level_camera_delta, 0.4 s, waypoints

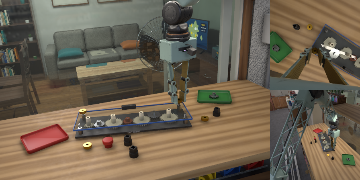R 151 419 963, 0 100 0, -89 0 -46, 28. Base. Camera 495, -3 36 93, 100 7 0

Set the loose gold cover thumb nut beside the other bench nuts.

R507488501500517500472 B500500500
